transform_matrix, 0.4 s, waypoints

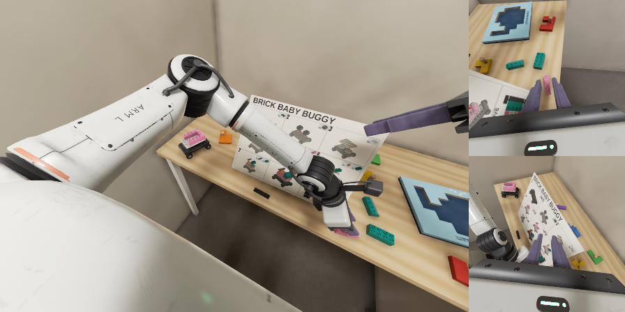R 528 -119 324, 37 52 -77, 82 -58 0, 23. L 428 -195 69, 14 -64 -76, -98 -21 0, 29. Base. Head 27 48. Camera 140 36 537, 60 30 -74, 45 -89 0
right matrix: 0.442 0.817 0.369 0.528 0.627 -0.576 0.525 -0.119 0.641 -0.001 -0.767 0.324; gripper: 0.023
left matrix: 0.158 -0.978 0.139 0.428 -0.739 -0.210 -0.640 -0.195 0.655 -0.002 -0.756 0.069; gripper: 0.029
base: 0.000 0.000 0.000
head: 0.469 0.839

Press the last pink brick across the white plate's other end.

right matrix: 0.442 0.818 0.369 0.527 0.627 -0.576 0.524 -0.119 0.641 0.000 -0.767 0.323
left matrix: 0.159 -0.977 0.139 0.433 -0.739 -0.211 -0.640 -0.212 0.655 -0.001 -0.756 0.026
